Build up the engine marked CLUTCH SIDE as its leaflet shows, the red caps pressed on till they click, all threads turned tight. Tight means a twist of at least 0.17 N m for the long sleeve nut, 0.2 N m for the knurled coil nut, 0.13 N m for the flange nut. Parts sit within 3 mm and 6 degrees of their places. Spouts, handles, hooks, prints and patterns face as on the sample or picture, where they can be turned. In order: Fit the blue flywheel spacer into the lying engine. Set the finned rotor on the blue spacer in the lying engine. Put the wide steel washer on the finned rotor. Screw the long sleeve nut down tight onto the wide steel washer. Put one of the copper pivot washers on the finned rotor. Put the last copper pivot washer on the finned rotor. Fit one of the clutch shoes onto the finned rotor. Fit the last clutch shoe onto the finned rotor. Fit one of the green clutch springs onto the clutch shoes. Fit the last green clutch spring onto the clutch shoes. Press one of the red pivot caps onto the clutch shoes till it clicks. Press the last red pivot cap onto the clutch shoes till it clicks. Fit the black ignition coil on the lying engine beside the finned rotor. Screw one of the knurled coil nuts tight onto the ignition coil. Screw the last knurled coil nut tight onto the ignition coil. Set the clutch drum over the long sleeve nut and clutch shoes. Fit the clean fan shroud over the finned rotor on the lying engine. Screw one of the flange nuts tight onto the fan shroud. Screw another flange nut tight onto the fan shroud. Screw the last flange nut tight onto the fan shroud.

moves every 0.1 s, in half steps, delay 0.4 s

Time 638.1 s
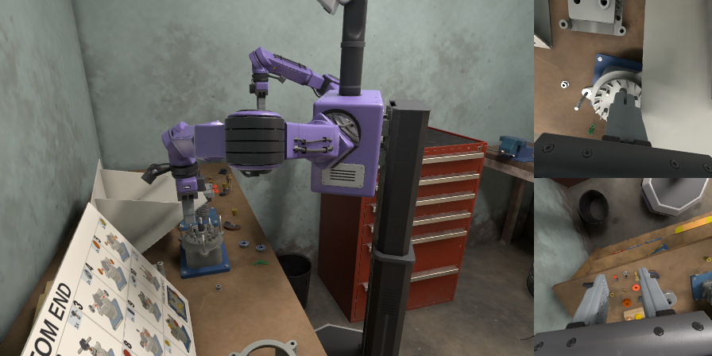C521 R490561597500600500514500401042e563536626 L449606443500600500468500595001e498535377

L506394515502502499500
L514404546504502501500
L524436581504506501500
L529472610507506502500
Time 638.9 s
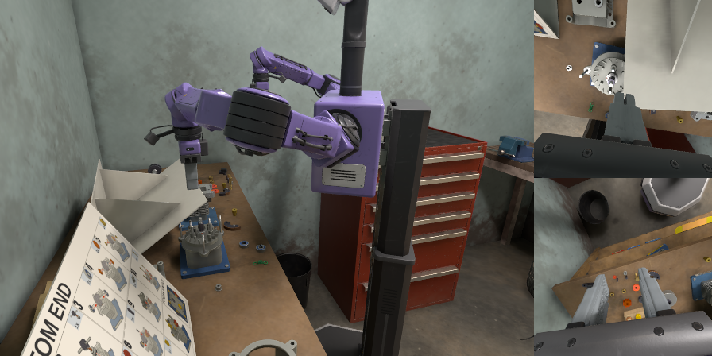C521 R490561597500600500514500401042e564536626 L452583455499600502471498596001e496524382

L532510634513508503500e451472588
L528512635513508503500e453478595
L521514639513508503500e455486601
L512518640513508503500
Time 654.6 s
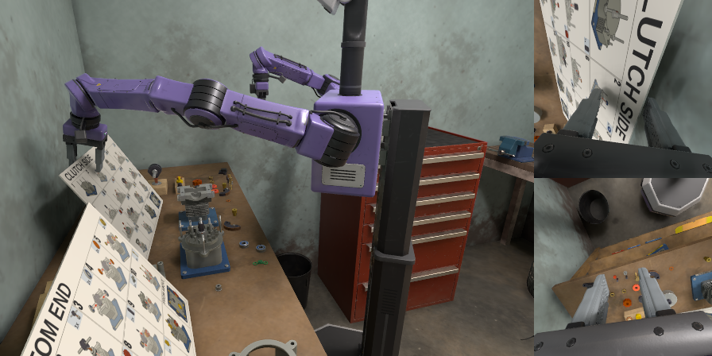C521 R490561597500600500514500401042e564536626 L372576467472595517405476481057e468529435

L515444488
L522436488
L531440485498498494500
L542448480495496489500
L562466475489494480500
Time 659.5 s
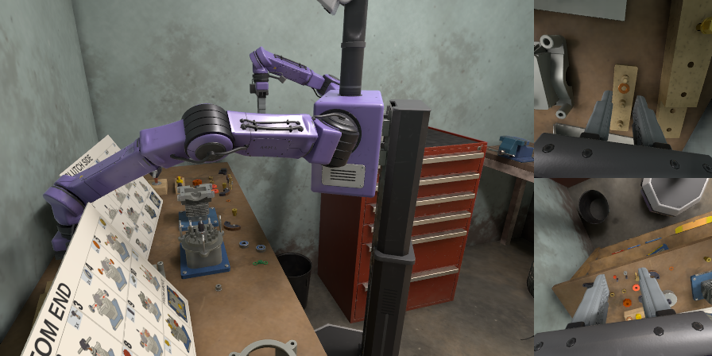C521 R490561598500600500514500401042e564536626 L396627409500600501404500473029e473538405

L499538498
L499534498498502501500
L500524500
L500514500
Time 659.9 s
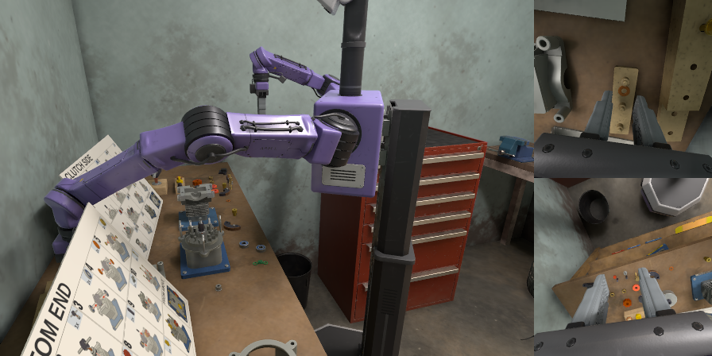C521 R490561597500600500514500401042e564536626 L396630408500600501404500474029e472540406

hold
hold
hold
L500502500500500500496
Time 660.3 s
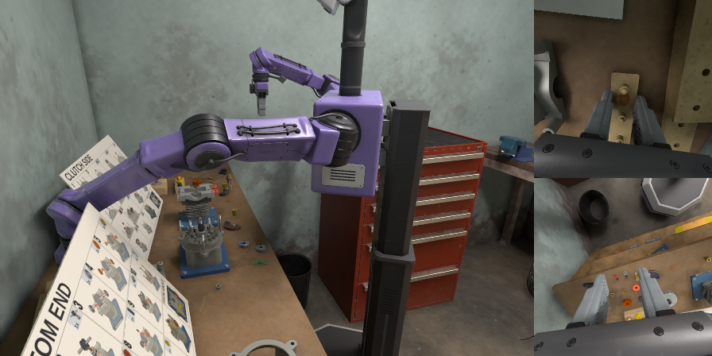C521 R490561597500600500514500401042e564536626 L396635408500600500403500475029e471543407

hold
hold
L502500499500500500496
hold
L500500500500500500496
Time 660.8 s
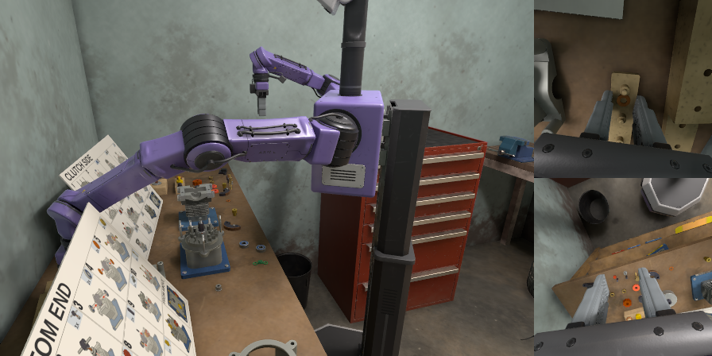C521 R490561597500600500514500401042e564536626 L396636408500600500403500475029e471543407

hold
L500500500500500500496
hold
hold
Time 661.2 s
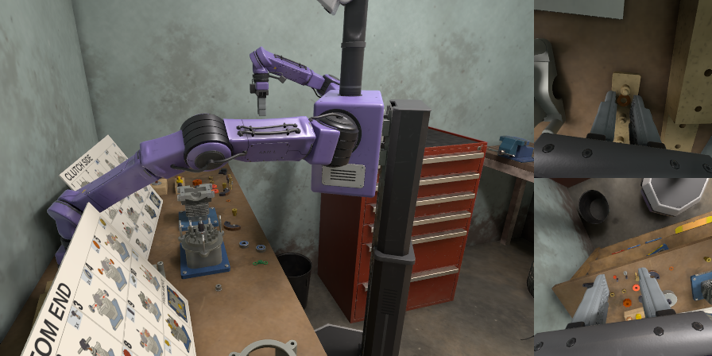C521 R490561597500600500514500401042e564536626 L396636408500600500403500475021e471543407

hold
L500500500500500500496
hold
hold
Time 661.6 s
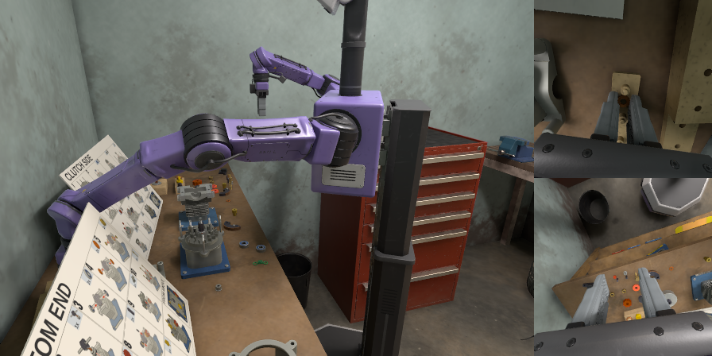C521 R490561598500600500514500401042e564536626 L396635408500600500403500475016e471543407

L500478500
L500452500
L500414500500502500500e513456480
L502390499500506500500
L502372501502518499500
L505366503499532498500
L507366504499544498500
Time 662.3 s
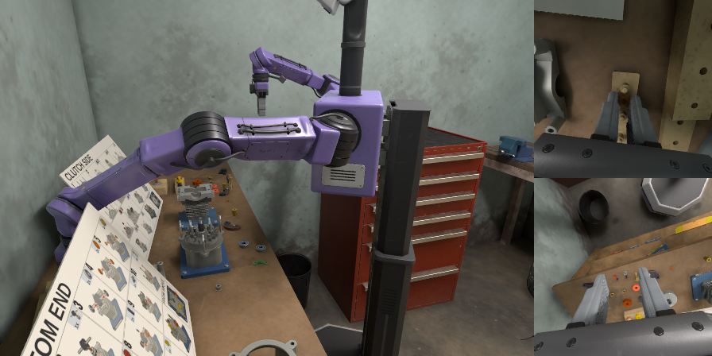C521 R490561597500600500514500401042e563536626 L396631408500600500403500475016e473539405

L517370508499554498500
L544396525499562498500
L574428544499566498500e560458445
L601462560499564498500
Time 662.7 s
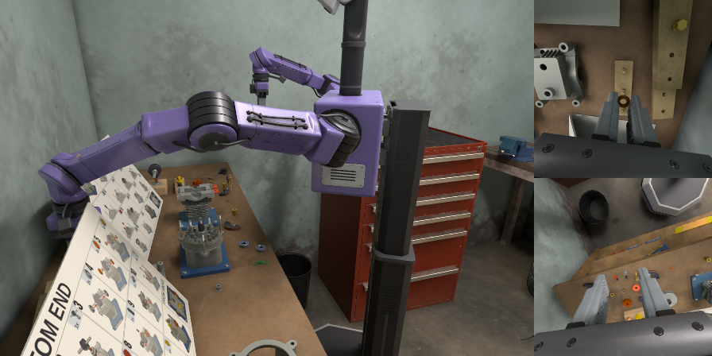C521 R490561597500600500514500401042e564536626 L396609408500600500401500487016e477528402

L613484567502562499500
L616500570501560498500
L616510570501560498500
L616516570499558498500
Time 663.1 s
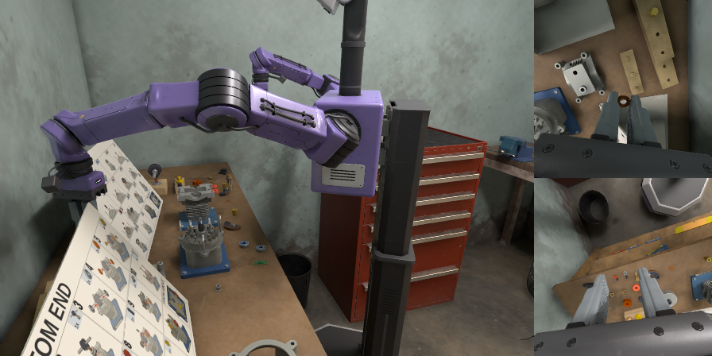C521 R490561598500600500514500401042e563536626 L405592413500600499403500523016e487520393

L618520570499558498500e540526456
L618522570499558498500
L616522570501560498500
L614522569501558498500
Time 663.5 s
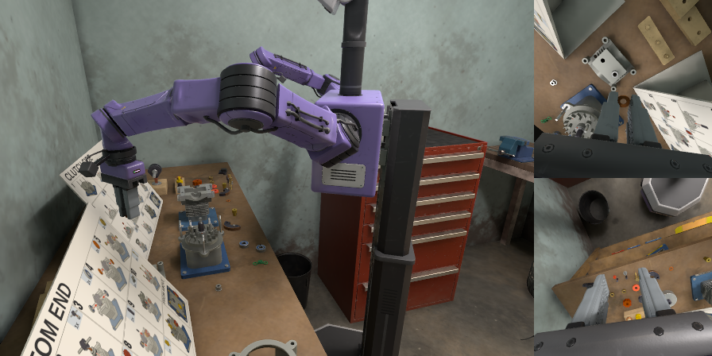C521 R490561597500600500514500401042e563536626 L425591425499600500417500556016e497520383

L611522566501556498500
L594518556501546498500
L573514542501536498500
L544508525499522498500
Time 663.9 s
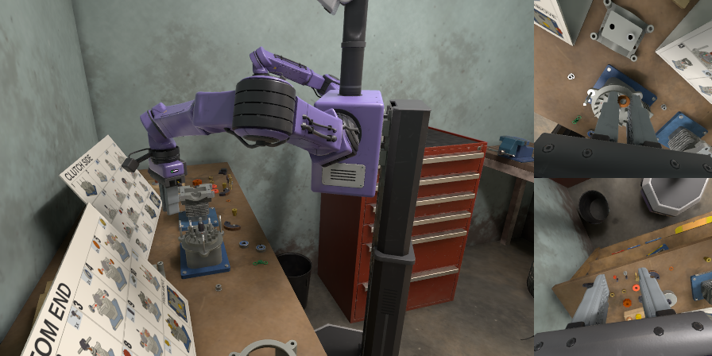C521 R490561597500600500514500401042e564536626 L445595438499600500442500582016e502525378

hold
L505502503
L500502500502500499500
hold
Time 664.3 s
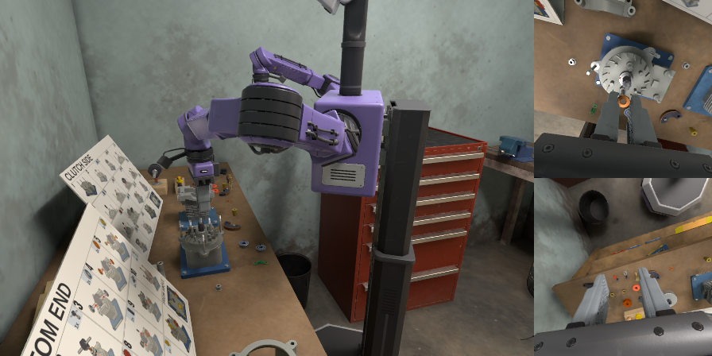C521 R490561598500600500514500401042e564536626 L461597447500600500466500594016e503526377

hold
L500514500
L498530501
L498546501e486512504
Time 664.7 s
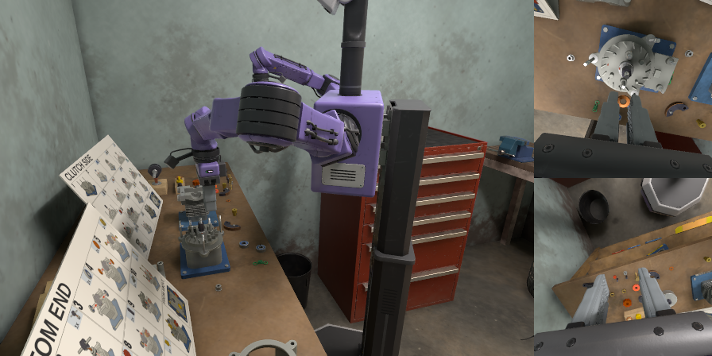C521 R490561598500600500514500401042e564536626 L462598448500600500468500595016e503526377

L498550499e486514504
L499544498e490514501
L500534500e490512503
L502530499
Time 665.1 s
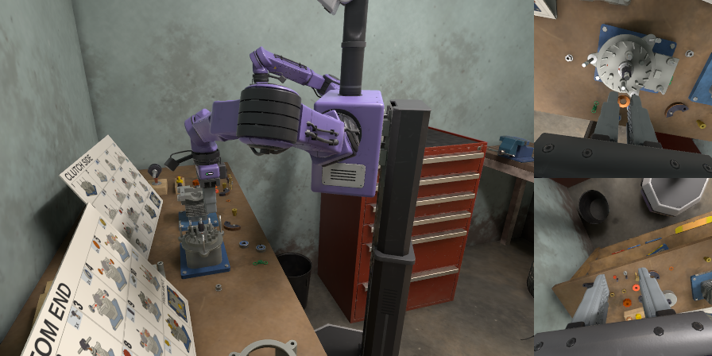C521 R490561597500600500514500401042e564536626 L462601448500600500468500595016e502526377

L500530500
L500530500
L500526500
L502518499
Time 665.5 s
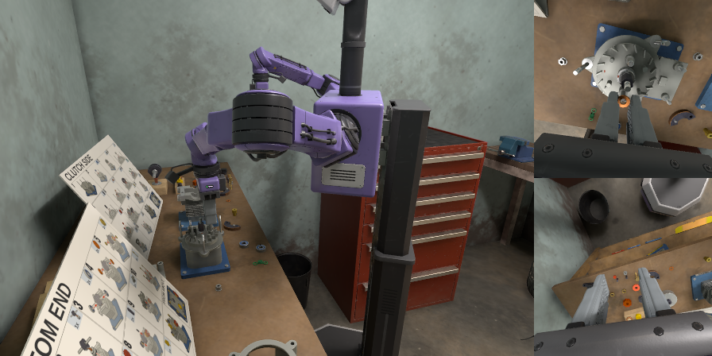C521 R490561597500600500514500401042e564536626 L462608448501600500468500595016e500528377

L500508500
hold
hold
hold
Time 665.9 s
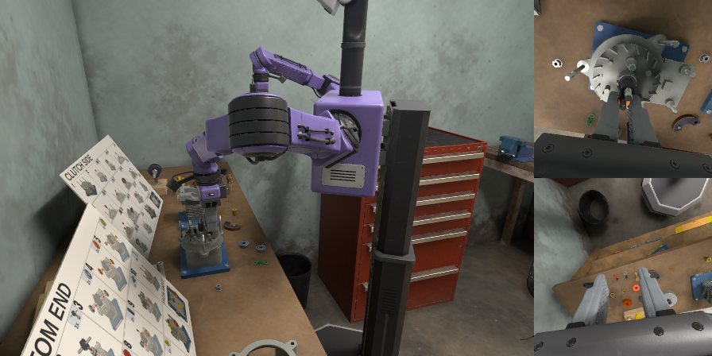C521 R490561597500600500514500401042e563536626 L462614448500600500468500595016e499529378

L502502499500500500510
L502502499500500500509
hold
hold
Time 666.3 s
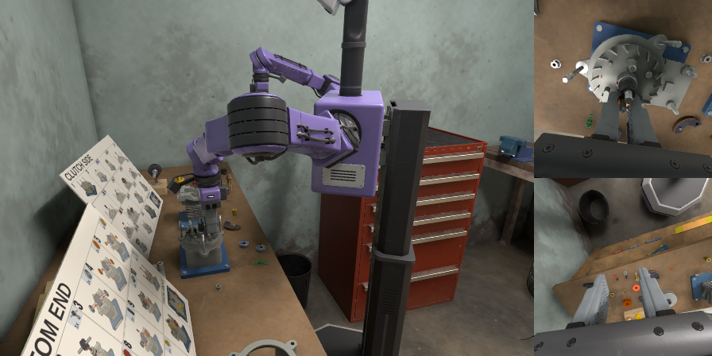C521 R490561597500600500514500401042e563536626 L462614448500600500468500595016e498529378

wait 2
L502478499
L502452501
L501416512500502500500
L500386531499508502500
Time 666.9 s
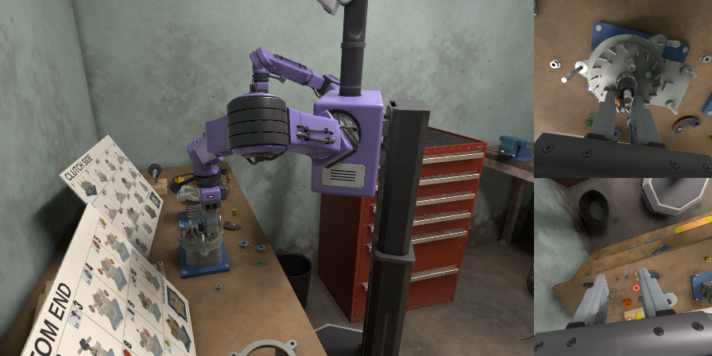C521 R490561598500600500514500401042e564536626 L461614448500600500468500595022e499530378

L502420568498518501500e469432554
L494464603498526501504e437430589
L488500627499532498500e418442613
L489510637500534500500e419458623
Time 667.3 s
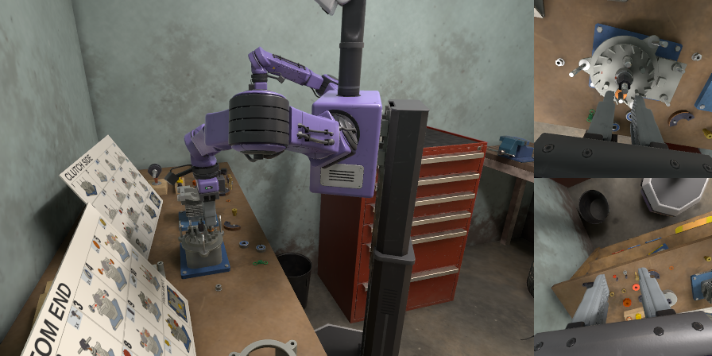C521 R490561597500600500514500401042e563536626 L462603449500600501470499595025e501525378

L494510638502536499500
L499508637502536501500
L499510637502536499500
L495510638502536499500
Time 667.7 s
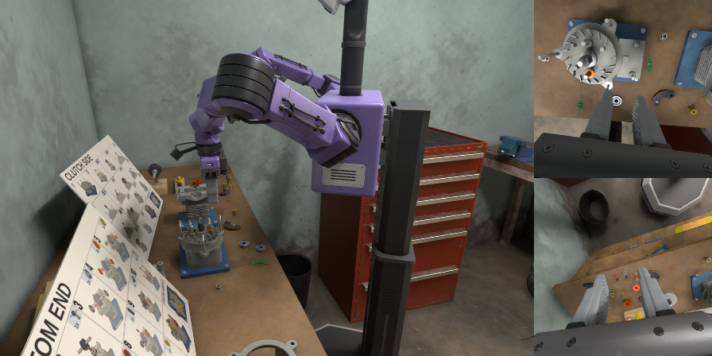C521 R490561598500600500514500401042e563536626 L460599469500600499487501599029e488514396

L494512638502536499500e457520619
L491510637504536501500
L495510636504536501500
L494512634502534501500
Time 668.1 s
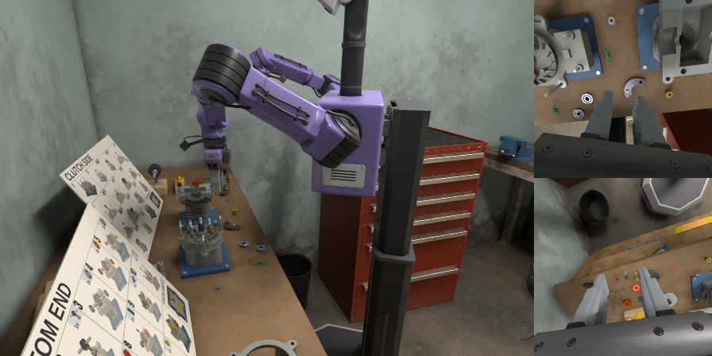C521 R491561597500600500514500401042e563536626 L460600493500600499509501600029e478512419

L494522632502534501500
L493534630502536499500
L492550626502536499500e499576614
L492564616502534501500e507584610
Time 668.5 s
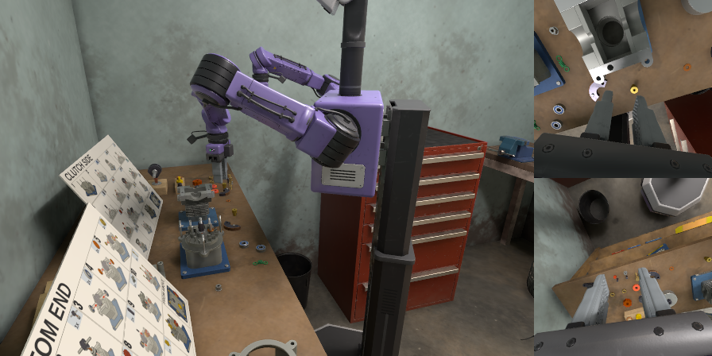C521 R490561597500600500514500401042e563536626 L459602517500600499530501595029e473517440

L493582597502530501500e512590598
L495596576502524501500e516588576
L498594546
L497580521501506504500
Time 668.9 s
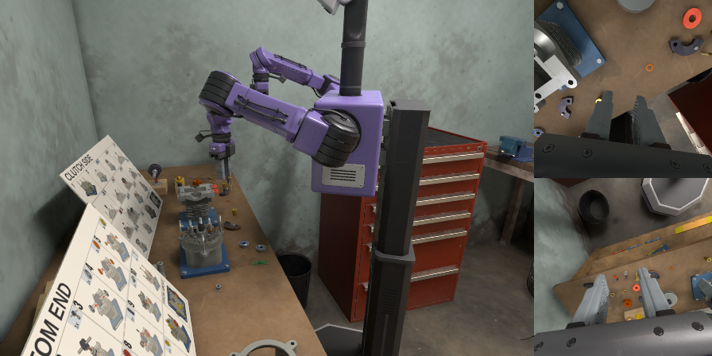C521 R490561598500600500514500401042e563536626 L458610539501600499549500587029e473529461

L495550505
L498524499
hold
L499502498
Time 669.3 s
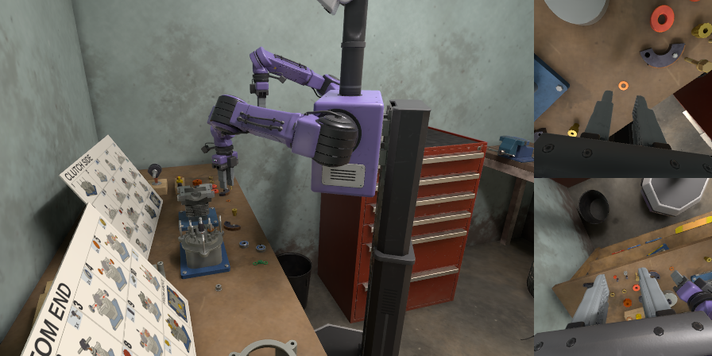C521 R490561598500600500514500401042e564536626 L457626550501600499558500581029e476542473

hold
hold
L499500498
hold
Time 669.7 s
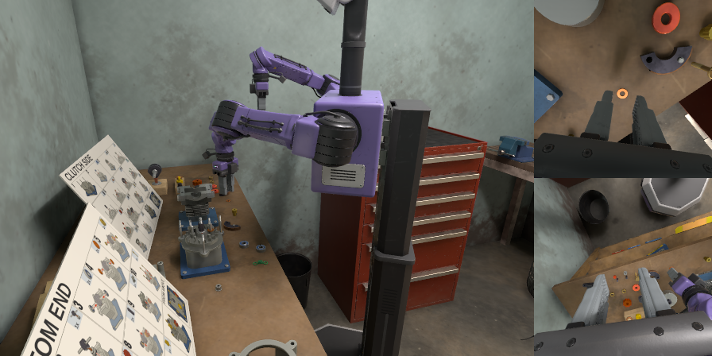C521 R490561598500600500514500401042e564536626 L457629550500600500559500581029e476544473

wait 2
L504500484
L508500469
L511500456
L511500456
L508500469
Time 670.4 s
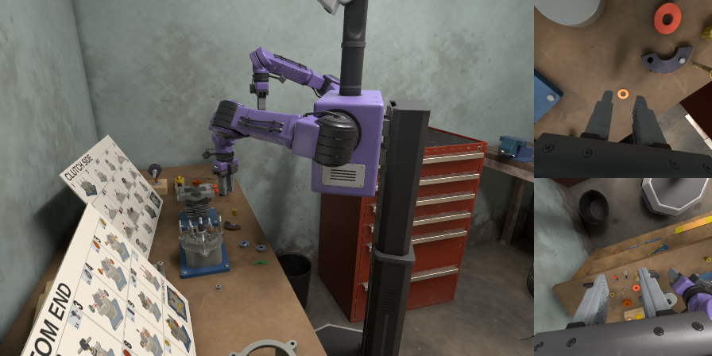C521 R490561598500600500514500401042e564536626 L457629549500600500559500581029e475543473

L504500484499500498500
hold
hold
hold
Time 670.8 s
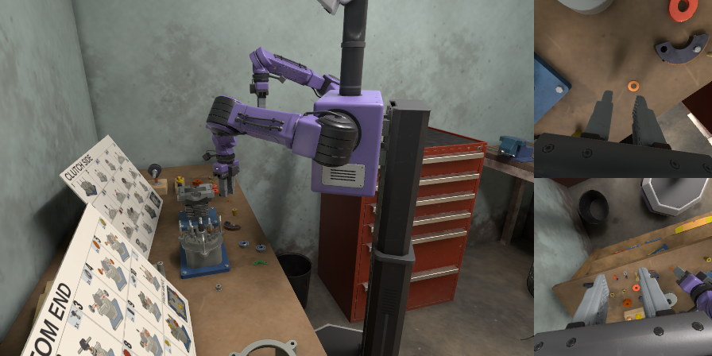C521 R490561597500600500514500401042e564536626 L459629542499600500559500581029e473539466

L503492489500486500500
L506482478500468500500e496474478
L507478463500446500500e494464469
L509484456500434500500
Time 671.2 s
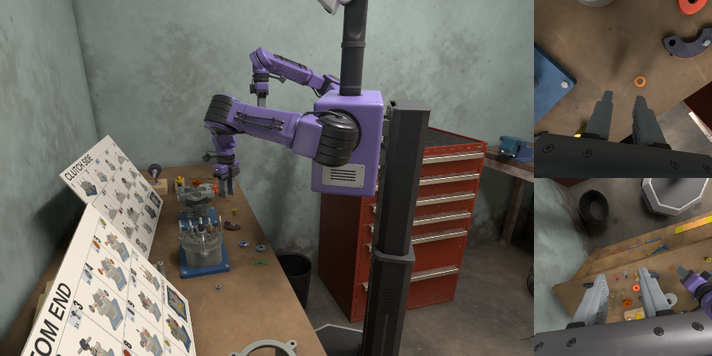C521 R490561598500600500514500401042e564536626 L459629541500600500559500581029e472539466

L509504463500436500500
L506520476500446500500
L503522489500466500500
hold
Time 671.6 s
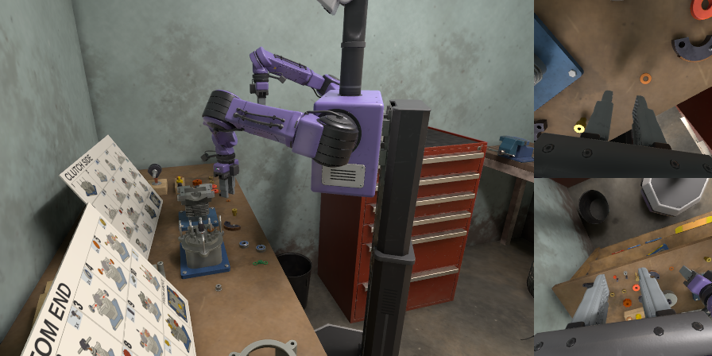C521 R490561598500600500514500401042e564536626 L460626537500600500540500592029e472534462

hold
hold
hold
L497488513500516500500
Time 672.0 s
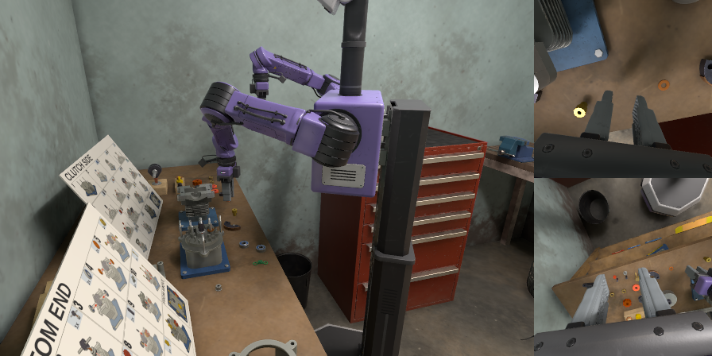C521 R490561597500600500514500401042e564536626 L461629533500600500511500599029e472532461

L493478529500534500500
L486484556500556500500
L483500575500568500500
L483514575500564500500
